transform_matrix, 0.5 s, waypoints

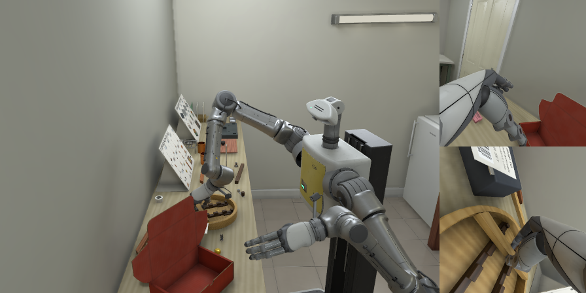R 568 -214 47, -2 -50 -86, 98 15 -11, 6, tips 16 35 134, 17 66 135, 7 48 68, -11 46 60. L 479 434 308, 70 -51 -50, -69 -67 -28, 104, tips 9 10 133, 25 -112 135, 6 -113 135, -11 -113 131. Base. Camera 752 1268 948, -18 -91 -37, -98 20 -2
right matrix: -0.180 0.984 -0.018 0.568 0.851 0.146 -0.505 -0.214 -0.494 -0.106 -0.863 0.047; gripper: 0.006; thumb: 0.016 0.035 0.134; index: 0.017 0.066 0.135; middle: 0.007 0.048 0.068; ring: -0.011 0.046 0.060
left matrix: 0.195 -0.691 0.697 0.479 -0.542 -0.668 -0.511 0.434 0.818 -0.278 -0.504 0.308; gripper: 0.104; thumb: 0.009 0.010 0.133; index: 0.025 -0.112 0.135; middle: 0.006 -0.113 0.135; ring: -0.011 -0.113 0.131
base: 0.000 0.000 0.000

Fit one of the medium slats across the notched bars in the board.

right matrix: -0.126 0.989 0.076 0.565 0.859 0.147 -0.490 -0.215 -0.496 0.003 -0.869 0.042; gripper: 0.000; thumb: 0.017 0.049 0.130; index: 0.019 0.053 0.131
left matrix: 0.193 -0.691 0.697 0.479 -0.542 -0.667 -0.511 0.434 0.818 -0.279 -0.504 0.308
base: 0.000 0.001 0.000
